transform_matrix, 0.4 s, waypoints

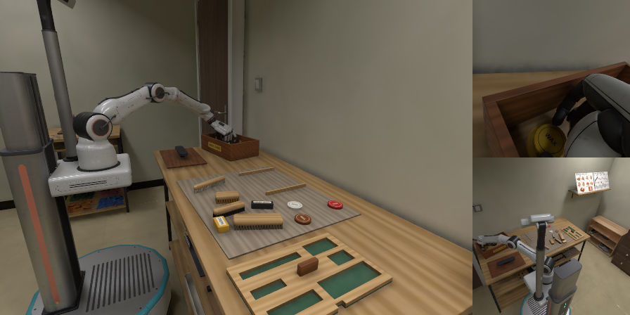R 830 378 30, 18 21 -96, 76 -65 0, 29, tips 24 31 155, 24 99 156, 9 64 89, -15 61 80, -31 60 72. Base. Camera 197 -1178 440, 40 87 -29, 91 -41 1
matrix: 0.622 0.761 0.183 0.830 0.731 -0.649 0.212 0.378 0.280 0.002 -0.960 0.030; gripper: 0.029; thumb: 0.024 0.031 0.155; index: 0.024 0.099 0.156; middle: 0.009 0.064 0.089; ring: -0.015 0.061 0.080; little: -0.031 0.060 0.072
base: 0.000 0.000 0.000

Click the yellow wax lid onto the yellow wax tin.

matrix: 0.625 0.760 0.181 0.829 0.730 -0.650 0.211 0.378 0.278 0.000 -0.961 0.030; gripper: 0.028; thumb: 0.024 0.030 0.156; ring: -0.015 0.062 0.079
